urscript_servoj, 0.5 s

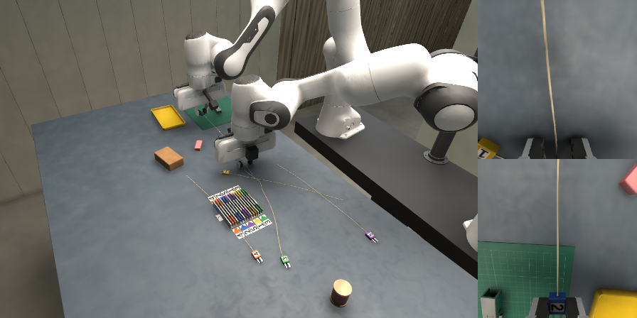R joints -11 17 0 120 0 43 -108, 631 -472 57, 0 0 -100, 99 13 0, 15. L joints 35 52 14 69 -12 60 -41, 607 -166 16, 0 0 -100, -100 1 0, 26. Camera 997 544 642, -37 -71 -60, -89 46 0
servoj([-0.1989, 0.3035, 0.0064, 2.0907, -0.0057, 0.7497, -1.8896]) # right
rq_move(207) # right
servoj([0.6075, 0.9098, 0.2376, 1.2058, -0.2136, 1.0478, -0.7157]) # left
rq_move(172) # left

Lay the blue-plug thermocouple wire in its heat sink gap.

rq_move(255) # right
servoj([0.6065, 0.9122, 0.2375, 1.2036, -0.2132, 1.0463, -0.7167]) # left
rq_move(198) # left
